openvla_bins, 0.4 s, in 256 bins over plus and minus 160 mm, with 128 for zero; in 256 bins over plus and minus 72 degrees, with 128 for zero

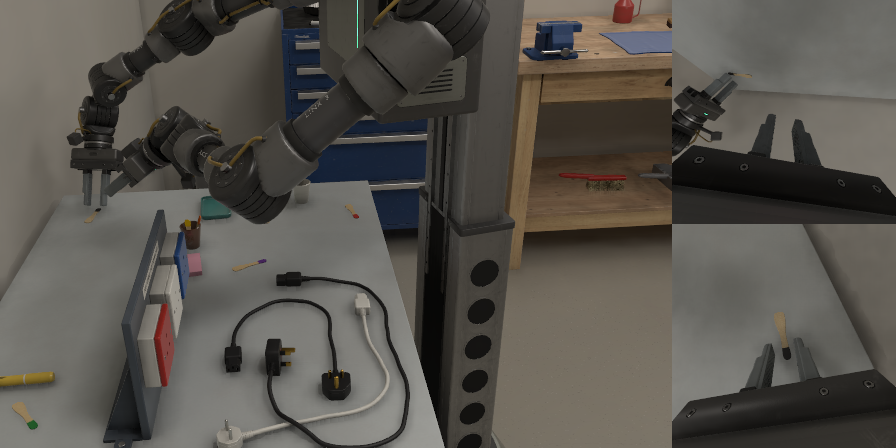R -565 -55 1701, -3 100 -4, -99 -3 10, 28. L -444 -76 1464, -74 47 48, -28 44 -85, 24. Base. Camera 753, -2 -89 -46

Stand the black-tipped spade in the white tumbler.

128 136 132 128 128 128 51 128 128 128 128 128 128 57 128 128 128
